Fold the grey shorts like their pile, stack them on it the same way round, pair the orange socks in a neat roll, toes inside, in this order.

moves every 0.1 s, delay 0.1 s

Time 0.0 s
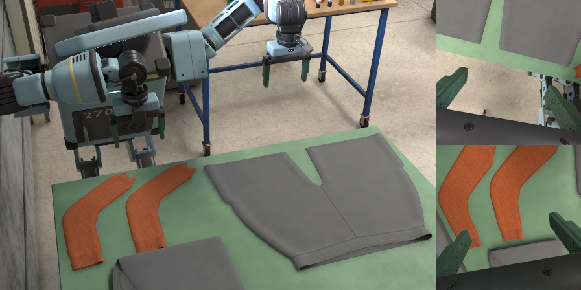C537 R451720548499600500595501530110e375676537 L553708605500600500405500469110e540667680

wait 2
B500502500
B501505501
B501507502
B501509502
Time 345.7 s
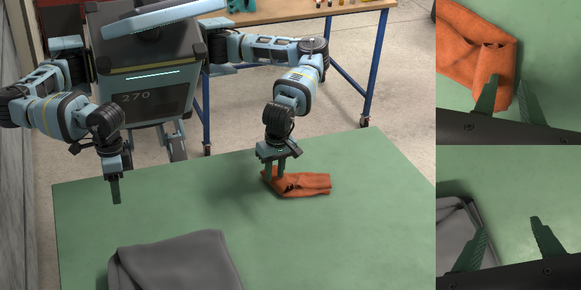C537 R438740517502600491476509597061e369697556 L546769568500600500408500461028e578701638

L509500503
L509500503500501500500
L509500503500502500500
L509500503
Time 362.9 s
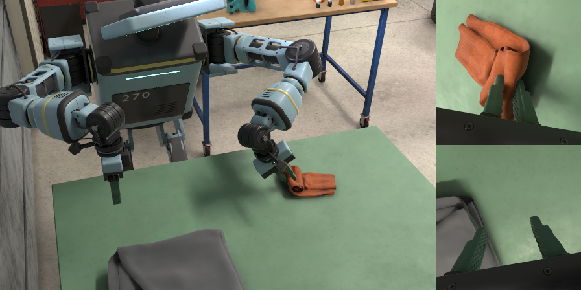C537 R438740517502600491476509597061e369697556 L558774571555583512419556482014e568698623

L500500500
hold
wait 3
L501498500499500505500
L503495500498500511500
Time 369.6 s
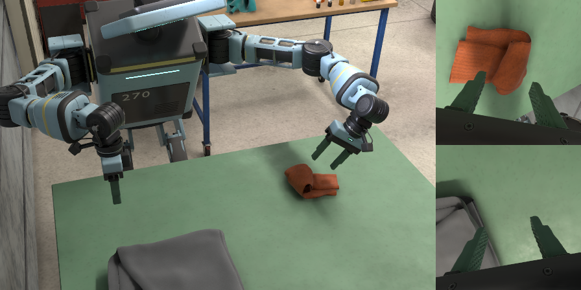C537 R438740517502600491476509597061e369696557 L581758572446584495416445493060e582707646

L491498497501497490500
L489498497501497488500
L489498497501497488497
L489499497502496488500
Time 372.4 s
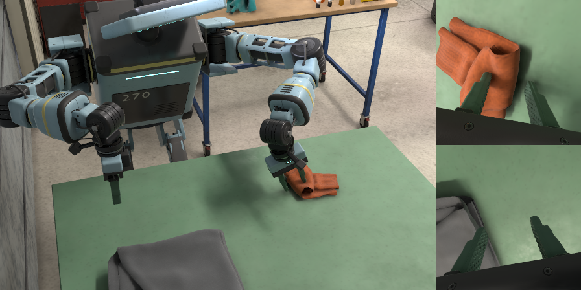C537 R438740517502600491476509597061e369697556 L561775566532594509410533472048e572698629

L502502500501500496500
L503501501502500495494
L504500501502500493500
L504500501502500493494e494497493
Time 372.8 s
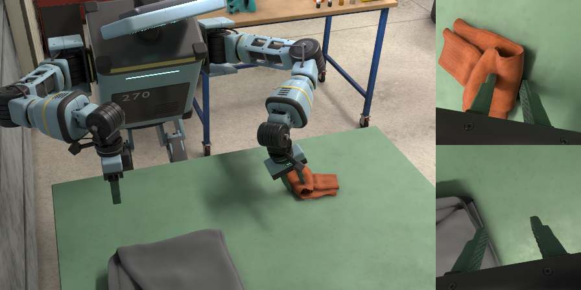C537 R438740517502600491476509597061e369697556 L562775566538592512412540473034e571698627

L503500501501500495500e495497494
L503500501501500497494
L503500501501500498500
L502500501501500498496
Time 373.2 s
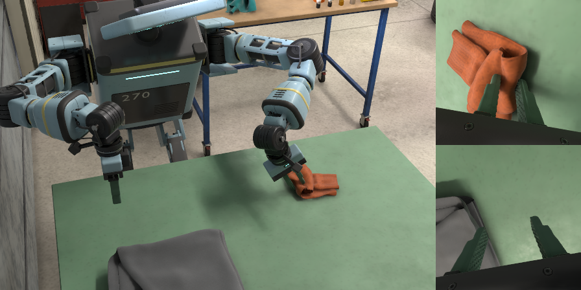C537 R438740517502600491476509597061e369697556 L563775567545588514415547474023e569697625

L502499501500500498493
hold
L502500501500500500493
hold
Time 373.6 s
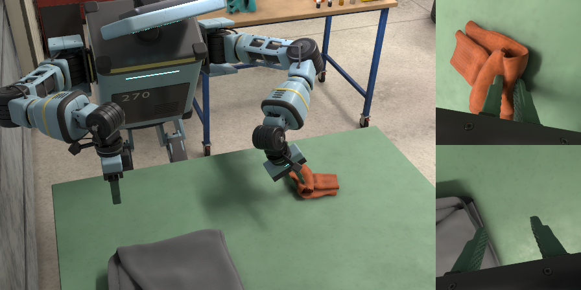C537 R438740517502600491476509597061e369697556 L564775567547587514416549474012e569697624

L502500500500500501496
L501500500
L501500500500500501500
L500500500500500501500
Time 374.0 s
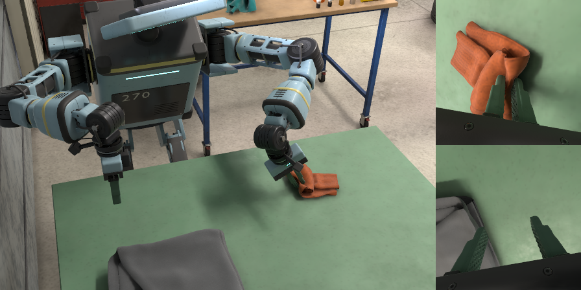C537 R438740517502600491476509597061e369697556 L564774567546588514416548474011e569697625

L500500500500500501496
L500501500500500500504
hold
hold
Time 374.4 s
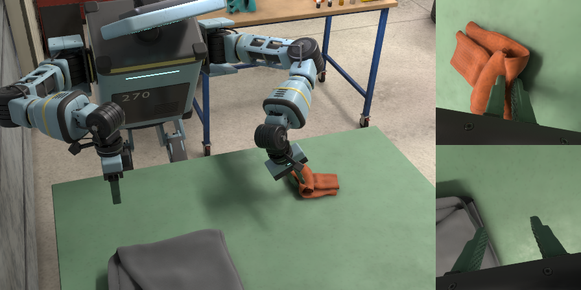C537 R438740517502600491476509597061e369697556 L564774567545588514416547474011e570697625

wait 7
L500499500
L498498500500499500500
L497497500
L495498500500499501500
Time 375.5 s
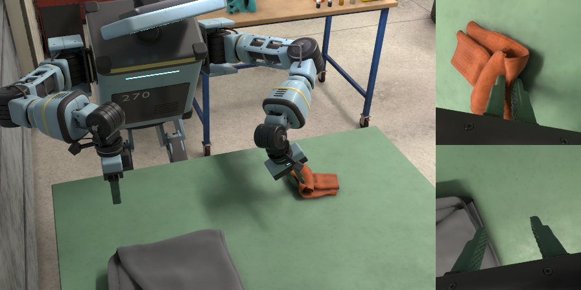C537 R438740517502600491476509597061e369697556 L564774567545588514416547474011e569697625

L493499500500498501500
L491500501500497500500
L489500502500496500500
L486500502500495500500
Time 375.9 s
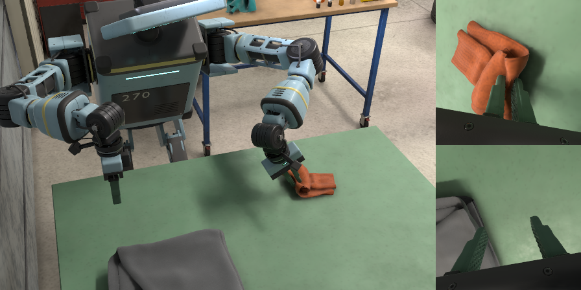C537 R438740517502600491476509597061e369697556 L561773567544588515416547471011e569697624

L485500502500495500500
L484500502500495500500e494497494
L483500503500495500500e493497493
L483500502500495500500e493498493
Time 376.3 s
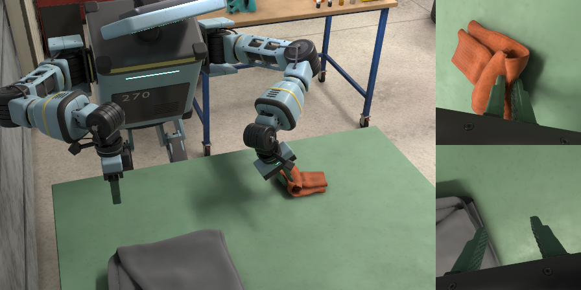C537 R438740517502600491476509597061e369697556 L554773568543588519419547464011e565696621

L484500502500494500500
L484500501500494500500
L484501501500495500500
L483500501500495500500
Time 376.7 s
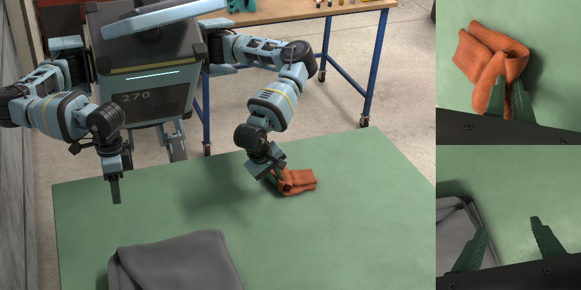C537 R438740517502600491476509597061e369697556 L547773569541588522422547458011e563696618

L483500501500494500500
L483500501500494500500
L483500500500494500500
L483500500500494501500
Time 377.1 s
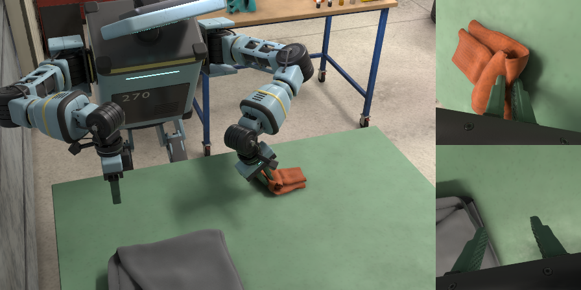C537 R438740517502600491476509597061e369697556 L540773570540588525426547452011e560697615

L484501498500495500500
L484501497500495500500
L484500496500495500500e489498492
L485500496500496500500
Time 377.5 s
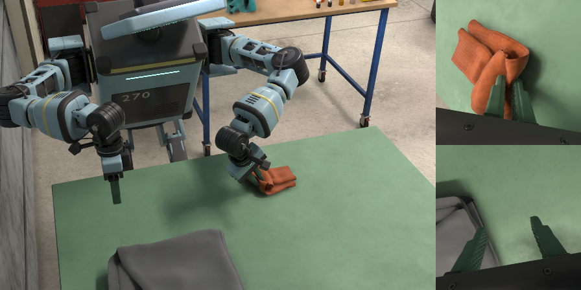C537 R438740517502600491476509597061e369697556 L532773569537588529430547446011e556698611

L485500495500496500500
L485500495499496500500
L485500494499496500500
L485500494500496500500
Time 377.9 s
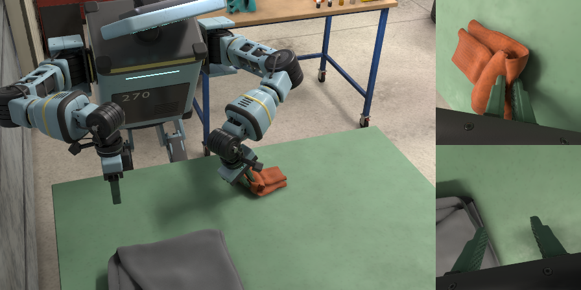C537 R438740517502600491476509597061e369697556 L526773567536588531434547442010e551698607

L485500494500496500500
L485500493500497501500
L486500492500497501500
L486501491500497500500
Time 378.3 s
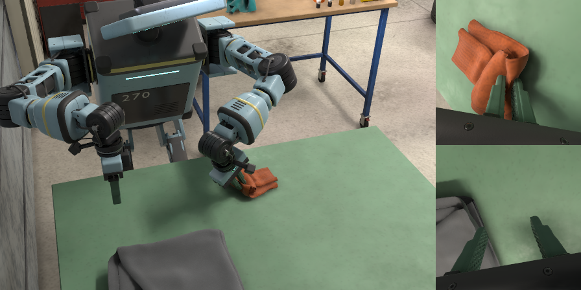C537 R438740517502600491476509597061e369697556 L519773564534588533437547438010e546700604

L486501491500497500500
L487500491500497500500
L492500494
L498500498
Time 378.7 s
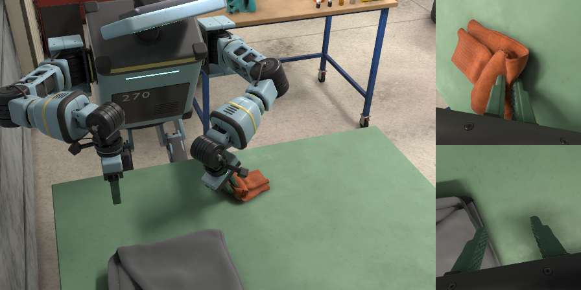C537 R438740517502600491476509597061e369697556 L513773560532588535440547436010e540702600

hold
hold
hold
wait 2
L501498501497501502500
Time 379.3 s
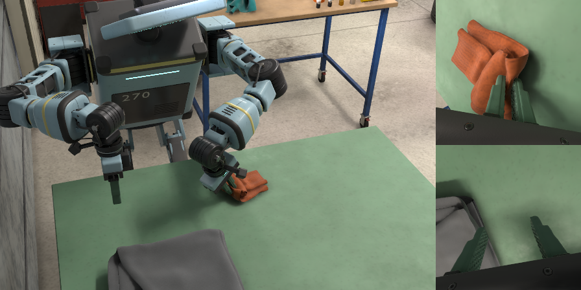C537 R438740517502600491476509597061e369697556 L513773559532588535440547436010e539702600

L502495502494502504500e514490508
L503494503494502506500e519490511
L503494504494503507500e519492512
L503495504494503507500
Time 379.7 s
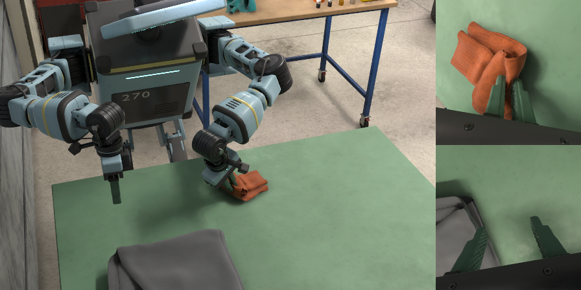C537 R438740517502600491476509597061e369696557 L513771560528592528436539434010e544699603

L504494503493504507500
L505494503493504508500
L505495505492505509500
L506495505492506510504
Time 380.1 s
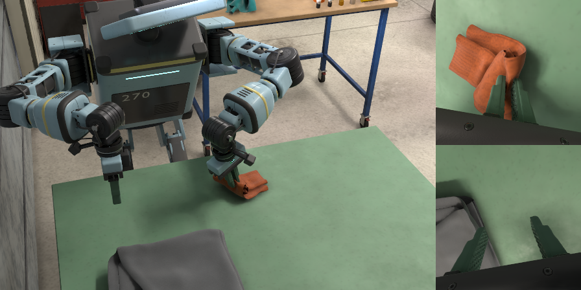C537 R438740517502600491476509597061e369697556 L515769562519597517428525435010e554697610

L507494505492506510500
L507495505492506511500
L507497505492507511500
L508498505492507511500
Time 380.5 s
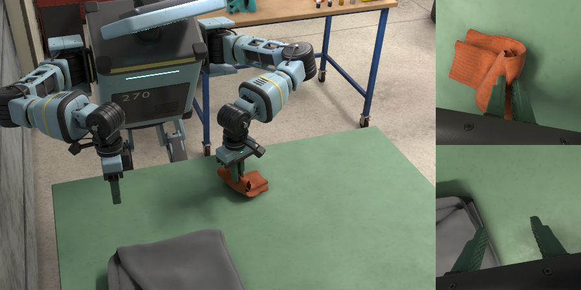C537 R438740517502600491476509597061e369697556 L518766564504600503420505440010e565697620

L507499505493506512500
L508499505493506512500
L508499505493506513500e519508528
L508499505493506513500
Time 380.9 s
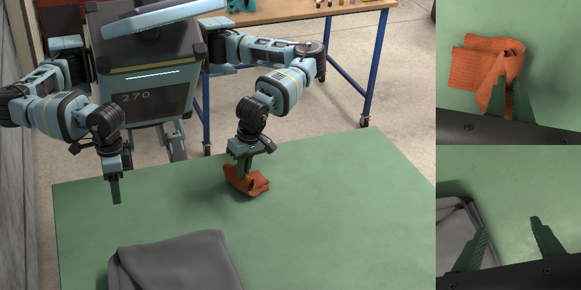C537 R438740517502600491476509597061e369697556 L521766566487599492416484448010e575702632

L509499504493506512500
L506499502496504508500
hold
L499500500500500500500
